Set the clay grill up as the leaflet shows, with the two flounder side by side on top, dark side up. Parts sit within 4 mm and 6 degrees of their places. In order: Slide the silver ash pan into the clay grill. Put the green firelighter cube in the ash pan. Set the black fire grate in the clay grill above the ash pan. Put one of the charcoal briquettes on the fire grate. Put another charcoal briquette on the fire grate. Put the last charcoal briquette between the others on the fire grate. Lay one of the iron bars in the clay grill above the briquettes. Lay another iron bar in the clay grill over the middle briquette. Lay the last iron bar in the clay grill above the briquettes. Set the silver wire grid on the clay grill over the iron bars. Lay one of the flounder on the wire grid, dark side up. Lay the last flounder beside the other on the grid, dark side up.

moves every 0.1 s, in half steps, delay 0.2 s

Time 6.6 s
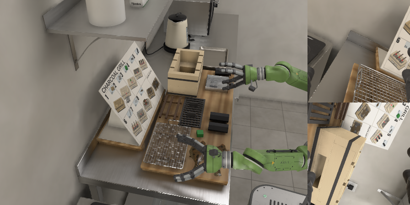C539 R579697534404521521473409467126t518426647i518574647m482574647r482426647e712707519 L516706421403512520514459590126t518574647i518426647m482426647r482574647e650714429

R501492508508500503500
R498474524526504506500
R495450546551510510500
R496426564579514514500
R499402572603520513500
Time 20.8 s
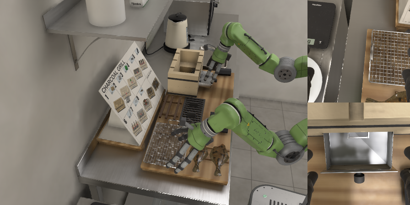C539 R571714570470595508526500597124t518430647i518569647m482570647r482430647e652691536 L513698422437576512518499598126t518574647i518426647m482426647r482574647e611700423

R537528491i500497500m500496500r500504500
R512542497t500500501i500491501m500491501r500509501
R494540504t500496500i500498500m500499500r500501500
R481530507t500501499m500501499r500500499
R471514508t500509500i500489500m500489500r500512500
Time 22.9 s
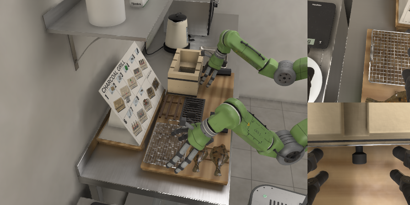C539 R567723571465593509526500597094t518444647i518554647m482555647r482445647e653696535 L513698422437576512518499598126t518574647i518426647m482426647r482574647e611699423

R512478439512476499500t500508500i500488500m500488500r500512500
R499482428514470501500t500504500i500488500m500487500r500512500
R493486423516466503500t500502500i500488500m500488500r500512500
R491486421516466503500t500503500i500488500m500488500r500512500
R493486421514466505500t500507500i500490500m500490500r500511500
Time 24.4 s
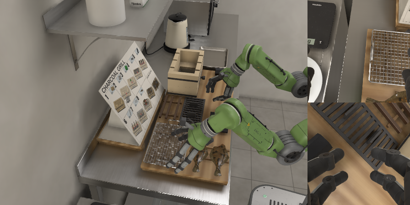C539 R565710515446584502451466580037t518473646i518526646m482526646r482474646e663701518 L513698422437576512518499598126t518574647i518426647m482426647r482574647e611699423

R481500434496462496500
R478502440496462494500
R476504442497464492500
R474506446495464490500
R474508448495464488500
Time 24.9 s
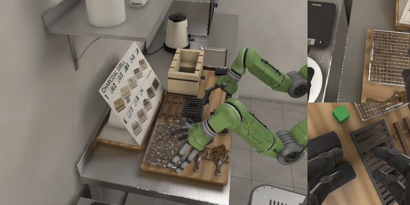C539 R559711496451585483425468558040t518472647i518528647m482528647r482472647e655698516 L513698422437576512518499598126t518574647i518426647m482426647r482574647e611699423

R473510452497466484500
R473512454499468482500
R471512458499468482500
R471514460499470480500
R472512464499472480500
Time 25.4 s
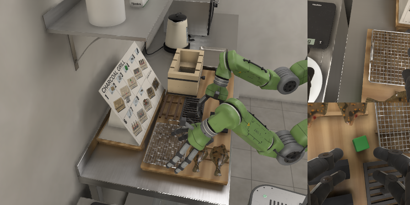C539 R552714481471590468407481531040t518472647i518528647m482528647r482472647e639689512 L513698422437576512518499598126t518574647i518426647m482426647r482574647e611699423

R476512470501476482500
R483508479501482488500
R491504487501490492500
R498502494500496496500
hold
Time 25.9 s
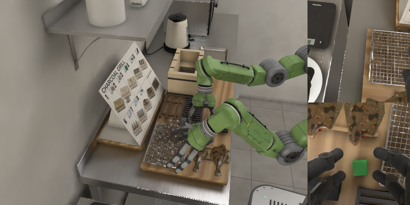C539 R545718472496593464400498508040t518472647i518528647m482528647r482472647e622675508 L513698422437576512518499598126t518574647i518426647m482426647r482574647e611699423

hold
hold
hold
hold
R504510502
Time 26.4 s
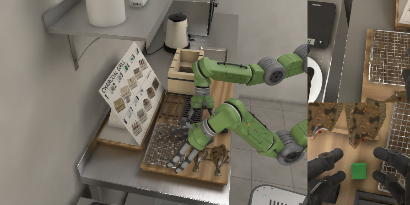C539 R544718471498593464400500506040t518472647i518528647m482528647r482472647e620674507 L513698422437576512518499598126t518574647i518426647m482426647r482574647e611699423

R504520504500498502500
R504528504
R504530504
R504526502
R504520500
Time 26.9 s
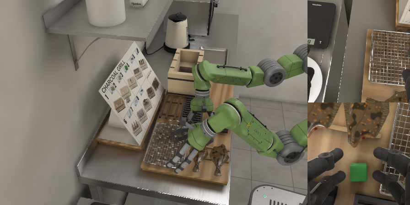C539 R544722472498593464400500505040t518472647i518528647m482528647r482472647e621675508 L513698422437576512518499598126t518574647i518426647m482426647r482574647e611699423

R502510500
hold
hold
Rt500503500i500497500m500497500r500503500
Rt500505500i500495500m500495500r500505500
Rt500505500i500495500m500495500r500505500
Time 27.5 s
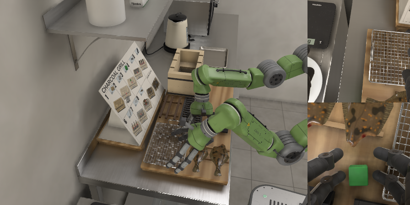C539 R544727472498593464400500505040t518472647i518528647m482528647r482472647e621677508 L513698422437576512518499598126t518574647i518426647m482426647r482574647e611699423

Rt500505500i500495500m500495500r500505500
Rt500505500i500495500m500495500r500505500
Rt500502499i500496499m500496499r500504499
Rt500505498i500491497m500491497r500509497
Rt500508497i500487495m500486495r500515495
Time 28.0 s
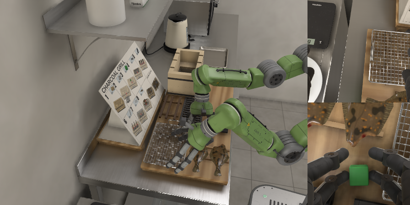C539 R544727472498593464400500505024t518480647i518520647m482521647r482479647e621677508 L513698422437576512518499598126t518574647i518426647m482426647r482574647e611699423

Rt500509497i500487495m500484494r500516494
Rr500516494
Ri500496499
Rt500492504i500512506m500499501r500501501
Ri500513506m500498501
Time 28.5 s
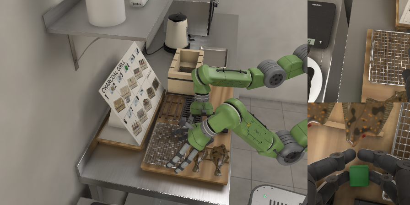C539 R544727472498593464400500505001t518489643i518506641m482520646r482481646e621677508 L513698422437576512518499598126t518574647i518426647m482426647r482574647e611699423

hold
hold
Rm500496499r500503499
Rr500504499
R504490500m500495499
R504474500r500504499
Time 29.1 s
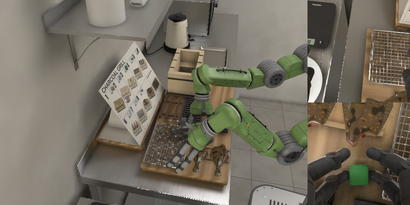C539 R544727472498593464400500505021t518482647i518518647m482521647r482479647e621677508 L513698422437576512518499598126t518574647i518426647m482426647r482574647e611699423

R503456508498502500500m500495499r500505499
R503442520498508500500
R501438540500518500500m500494499
R502440560500528500500m500494498r500506498
R501446572500534500500 L504498502498500500500
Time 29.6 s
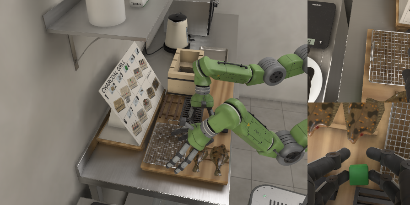C539 R544717475496593464400499509021t518482647i518518647m482520647r482480647e621675509 L513698422437576512518499598126t518574647i518426647m482426647r482574647e611699423

R501450578500538498500m500494498r500507498
R498450580500538498500r500507498
R498450580500538500500m500493498
R499452578500538500500r500508498e506488530
R501456578500538500500m500493497r500508497e502490528
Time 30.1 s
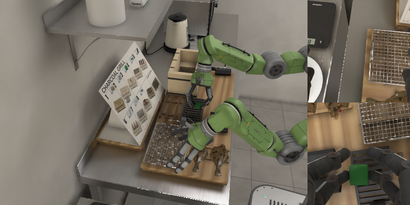C539 R543703495485593467409500541021t518482647i518518647m482520647r482480647e625672517 L513698422437577512518500598126t518574647i518426647m482426647r482574647e611699423

R501462578500538500500e500490528
R500468580500538500500m500492497r500508497
R498472580500538500500r500508497
R499476578502538500500
R499480578502538500500m500491497r500509497
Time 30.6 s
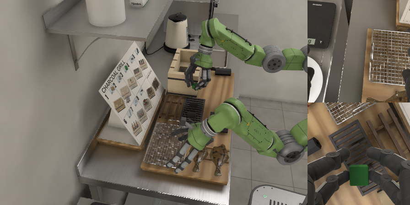C539 R542693516474593474430500571021t518482647i518518647m482520647r482480647e627669525 L513698422437577512518500598126t518574647i518426647m482426647r482574647e611699423

R501486578500538500500
R499488578500538500500
R498490580500538500500m500490497
R498492580500538500500r500510497
R501498578502538500500
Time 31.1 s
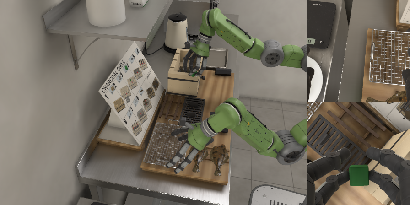C539 R540689535467593484456500590021t518482647i518518647m482520647r482480647e628666532 L513698422437577512518500598126t518574647i518426647m482426647r482574647e611699423

R499500576502538500500e494500524
R499500578500538500500m500489497e492500526
R499502578500538500500e492500526 Le496500500
R499504576502538502500r500511497 L502496500
R499506574502536502500m500489497
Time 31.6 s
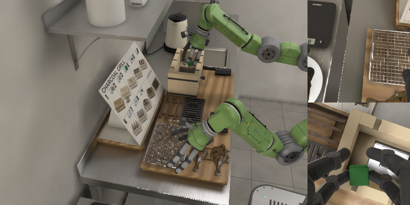C539 R539689559464593497494501600021t518482647i518518647m482520647r482480647e627665539 L513698422437577512518500598126t518574647i518426647m482426647r482574647e611700423

R499508568500534500500
R500506556500528500500m500488497
R501504540502520500500
R502502522502512500500r500512497
R501498508m500488496
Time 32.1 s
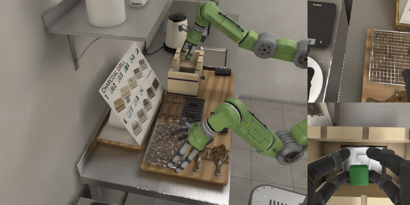C539 R538691576465593507522501598021t518482647i518518647m482520647r482480647e625663545 L513698422437577512518500598126t518574647i518426647m482426647r482574647e611700423

Rr500512496
Rr500513496
hold
R504506498m500487496
R502522498m500487495r500513495
R502542498
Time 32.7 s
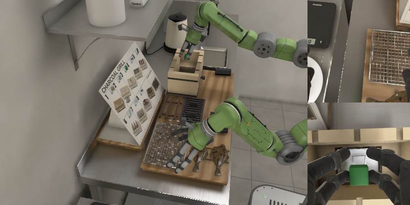C539 R537691580465593510527500596021t518482647i518518647m482519647r482480647e625663546 L513698422437577512518500598126t518574647i518426647m482426647r482574647e611700423

R502556498
R502568500r500514495
R502580500
R502576500
R504562500m500486495
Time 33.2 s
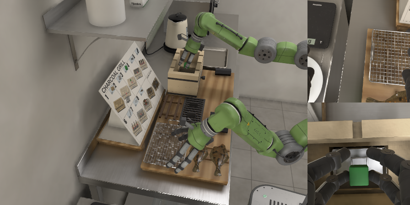C539 R537706579466593510527500596021t518482647i518518647m482519647r482480647e627669545 L513698422437577512518500598126t518574647i518426647m482426647r482574647e611700423

R504544498
R504532498
R502516500t500495500i500505500m500491495r500509495
Rt500492500i500508500m500495496r500506496
Rm500496496r500505496
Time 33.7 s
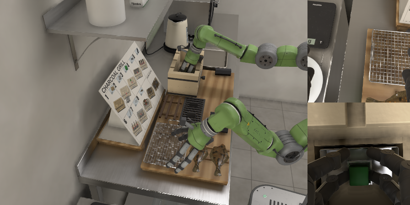C539 R537720579466593510527500596021t518481647i518518647m482519647r482480647e629677544 L513698422437577512518500598126t518574647i518426647m482426647r482574647e611700423

R502500500m500497497r500504497
Rm500498498r500502498
Rm500498499r500501499
Ri500501500m500499500r500501500
Rm500500501r500500501
Ri500501500m500501501r500499501
Rm500502501r500498501
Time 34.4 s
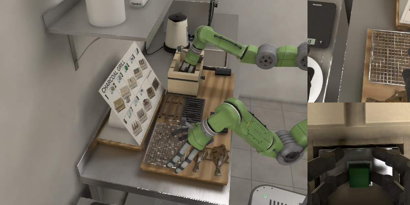C539 R537720579465593510527500596036t518474647i518525647m482521644r482479644e629677544 L513698422437577512518500598126t518574647i518426647m482426647r482574647e611700423

Ri500501500m500503501r500497501
Rm500503502r500496502
R504494500i500501500m500503501r500497501
R504482500
R502464500r500499500
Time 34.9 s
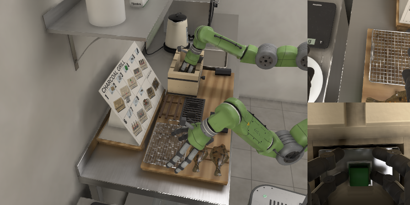C539 R537720579465593510527500596036t518474647i518526647m482524646r482476646e629677544 L513698422437577512518500598126t518574647i518426647m482426647r482574647e611700423

R502446500i500499500
R502428500e486474505 Le498498500
R502410500
R503402490
R504406468500500498500
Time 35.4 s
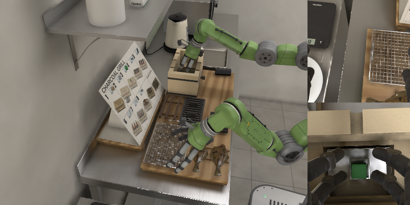C539 R537709579465593510527500596036t518474647i518526647m482526646r482474647e628673544 L513698422437577512518500598126t518574647i518426647m482426647r482574647e611700423

R506424440498500496500t500496500i500505500m500504500r500495500
R508450414497500492500t500490500i500510500m500510500r500490500
R509474396497498492500t500486500i500515500m500515500r500485500
R510486390499498492500t500484500i500517500m500517500r500483500
R510496392497500490500t500483500i500518500m500518500r500482500e495494452
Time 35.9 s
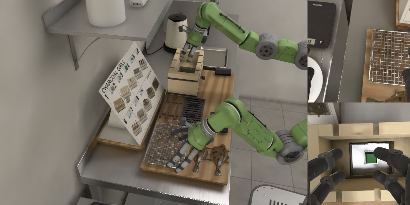C539 R538688568468594509527500596045t518469647i518530647m482530647r482470647e625662540 L513698422437577512518500598126t518574647i518426647m482426647r482574647e611699423

R510510392497500490500t500484500i500517500m500517500r500483500
R507528398497500492500
R509548406497500492500
R508564414496500494500
R507576426496498494500
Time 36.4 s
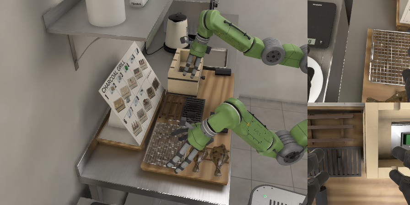C539 R540689538475597507527499596094t518445647i518555647m482555647r482445647e625662526 L513698422437577512518500598126t518574647i518426647m482426647r482574647e611700423

R506580438
R508580448498500496500
R507570460
R506554474
R503534484
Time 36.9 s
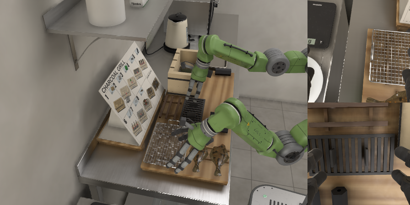C539 R541709519480598506526500596097t518443647i518556647m482556647r482444647e628670518 L513698422437577512518500598126t518574647i518426647m482426647r482574647e611700423

R504514494
Re494508500
hold
R502498502
hold
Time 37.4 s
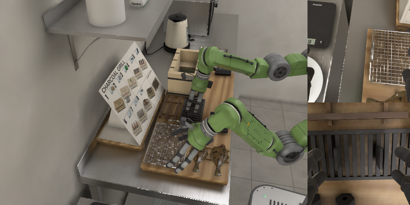C539 R542718515481598505526500596097t518443647i518556647m482556647r482444647e629674516 L513698422437577512518500598126t518574647i518426647m482426647r482574647e611700423

R502504500 Le506490500
R502514500498500498500
R504526500
R504534502
R502534500
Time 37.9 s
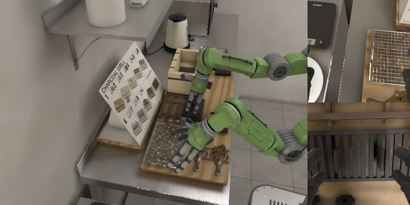C539 R542720515482598505526500596097t518443647i518556647m482557647r482444647e629674516 L513698422437577512518500598126t518574647i518426647m482426647r482574647e612698423

R502528500
R504518500
R504506502
hold
hold
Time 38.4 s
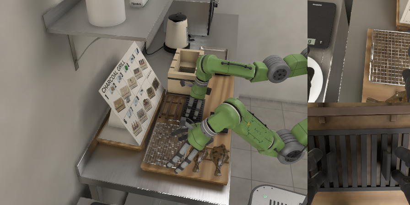C539 R542727514482598505526500596097t518443647i518556647m482557647r482444647e630677516 L513698422437577512518500598126t518574647i518426647m482426647r482574647e612698423

Rt500506500i500496500m500496500r500504500
Rt500511500i500491500m500490500r500509500
Rt500512500i500489500m500488500r500511500
Ri500489500m500501500r500497500
R504500500t500502500i500491500m500492500r500508500
Rt500512499i500476498m500476498r500524498
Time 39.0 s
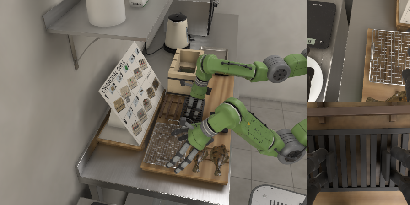C539 R542727515482598505526500596082t518452647i518549647m482550647r482451647e630677516 L513698422437577512518500598126t518574647i518426647m482426647r482574647e612698423

Rt500523498i500463494m500461494r500541493
Rt500524497i500463493r500537493
Rm500465494r500537493
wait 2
R502484502
R502468502
